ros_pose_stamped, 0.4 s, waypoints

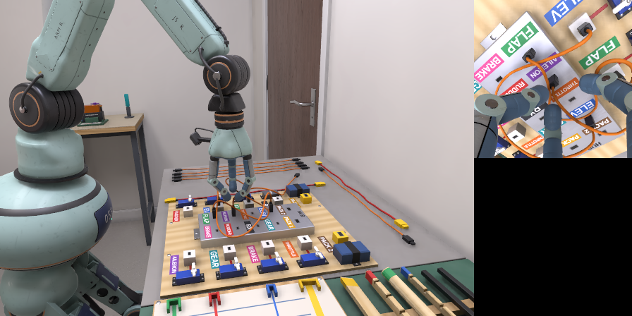R 388 -212 81, 0 0 -100, 93 36 0, 26, tips 0 -13 147, 32 18 147, -12 6 147. Base. Camera 302 -831 367, 15 94 -31, 98 -17 -4
pose: {position: {x: 0.3878, y: -0.2119, z: 0.0813}, orientation: {x: 0.567, y: 0.823, z: 0.000, w: 0.001}}
gripper: {position: 0.0262}
thumb: {thumb_x: 0.0000, thumb_y: -0.0132, thumb_z: 0.1467}
index: {index_x: 0.0319, index_y: 0.0185, index_z: 0.1469}
middle: {middle_x: -0.0116, middle_y: 0.0064, middle_z: 0.1467}
base: {forward: 0.0000, left: 0.0000, turn_left: 0.000}

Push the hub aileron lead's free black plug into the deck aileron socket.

pose: {position: {x: 0.4224, y: -0.1783, z: 0.1351}, orientation: {x: 0.594, y: 0.804, z: 0.003, w: 0.000}}
gripper: {position: 0.0264}
thumb: {thumb_x: 0.0000, thumb_y: -0.0133, thumb_z: 0.1467}
index: {index_x: 0.0323, index_y: 0.0188, index_z: 0.1470}
middle: {middle_x: -0.0117, middle_y: 0.0064, middle_z: 0.1467}
base: {forward: 0.0001, left: 0.0000, turn_left: 0.000}
